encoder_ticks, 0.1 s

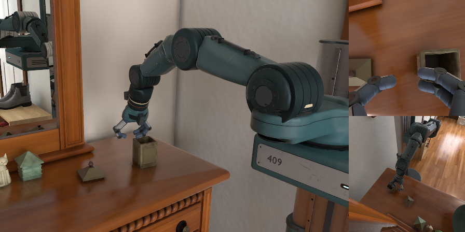R joints 7 89 70 52 -4 34 99, 136 -550 102, -8 -40 -91, -98 21 0, 26, tips 0 -21 108, 10 20 110, -10 20 109. Torso joints 877. Camera 739 289 484, -65 -70 -29, -74 67 4
2131,3055,2848,2640,2000,2430,3175,26,0,-21,108,10,20,110,-10,20,109,877

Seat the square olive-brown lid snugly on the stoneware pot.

2149,2964,2865,2608,1952,2463,3285,27,0,-21,108,10,20,109,-10,21,109,877
